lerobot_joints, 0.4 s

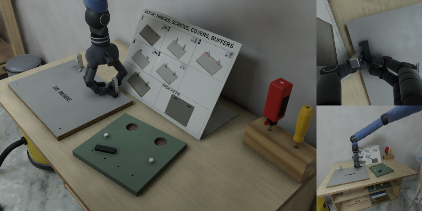R joints 87 22 -117 88 -62 -2 22, 788 -82 27, 0 0 -100, -70 72 0, 7, tips 0 -17 159, 15 14 161, -15 9 159. Torso joints 878. Base. Camera -70 -589 662, 76 28 -59, 33 -94 -1
{"j1.pos": 87.5, "j2.pos": 21.5, "j3.pos": -117.3, "j4.pos": 87.8, "j5.pos": -61.7, "j6.pos": -1.9, "j7.pos": 22.3, "grip.pos": 4, "thumb_x.pos": 0.0, "thumb_y.pos": -17.4, "thumb_z.pos": 159.2, "index_x.pos": 15.2, "index_y.pos": 14.4, "index_z.pos": 160.7, "middle_x.pos": -15.2, "middle_y.pos": 9.1, "middle_z.pos": 158.6, "t1.pos": 877.8, "forward.pos": 0.0, "left.pos": 0.0, "turn_left.pos": 0.0}

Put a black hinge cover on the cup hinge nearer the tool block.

{"j1.pos": 87.4, "j2.pos": 21.5, "j3.pos": -117.3, "j4.pos": 87.8, "j5.pos": -61.6, "j6.pos": -2.0, "j7.pos": 22.3, "grip.pos": 9, "thumb_x.pos": 0.0, "thumb_y.pos": -21.4, "thumb_z.pos": 158.9, "index_x.pos": 15.2, "index_y.pos": 18.5, "index_z.pos": 160.5, "middle_x.pos": -15.2, "middle_y.pos": 13.1, "middle_z.pos": 158.6, "t1.pos": 877.8, "forward.pos": 0.0, "left.pos": 0.1, "turn_left.pos": 0.0}
